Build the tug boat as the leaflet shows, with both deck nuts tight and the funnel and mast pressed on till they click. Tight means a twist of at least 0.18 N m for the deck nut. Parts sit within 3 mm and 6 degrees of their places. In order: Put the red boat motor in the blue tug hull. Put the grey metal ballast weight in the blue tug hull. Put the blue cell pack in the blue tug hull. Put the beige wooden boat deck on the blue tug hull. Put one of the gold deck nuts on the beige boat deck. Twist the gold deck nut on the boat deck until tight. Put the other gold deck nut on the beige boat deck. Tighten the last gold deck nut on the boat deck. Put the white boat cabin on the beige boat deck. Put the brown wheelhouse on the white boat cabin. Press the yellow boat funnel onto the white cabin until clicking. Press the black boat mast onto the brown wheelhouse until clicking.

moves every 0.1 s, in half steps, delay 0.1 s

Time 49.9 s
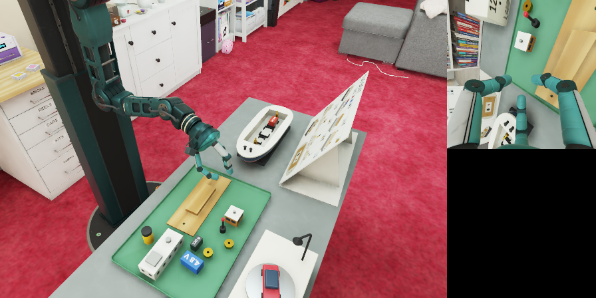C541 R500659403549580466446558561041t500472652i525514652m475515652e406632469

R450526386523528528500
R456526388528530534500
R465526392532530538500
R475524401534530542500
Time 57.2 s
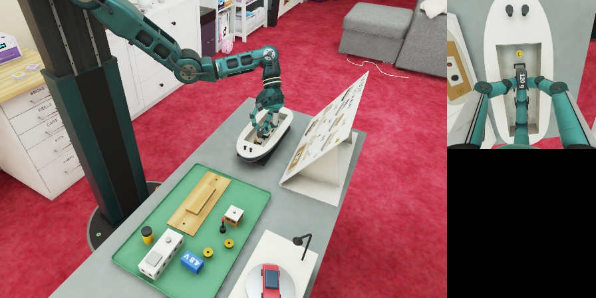C541 R538661463486599492455501589012t500484652i515509652m493504651e473607474

R499520498
R500516500
R500514500
R500512500
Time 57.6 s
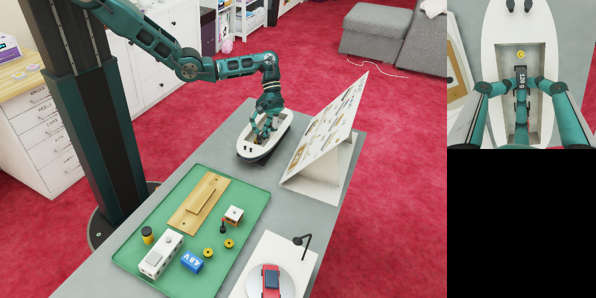C541 R538666463485598490454502589012t500484652i515509652m493504651e473607474

R500512500
R500510500
hold
hold
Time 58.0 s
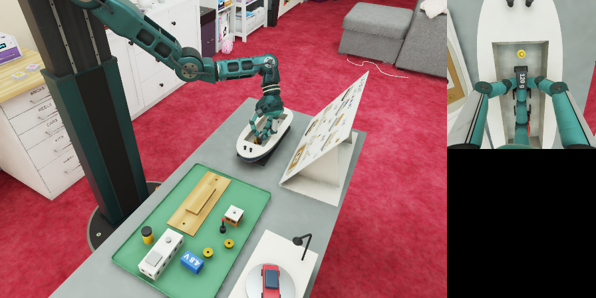C541 R538668463485598490454502589012t500484652i515509652m493504651e474606474

Rt500506497i492495496m504498498
Rt500501500i499500500m501500500
R500500500t500499500i501500500m499500500
Rt500498500i501501500m498501500
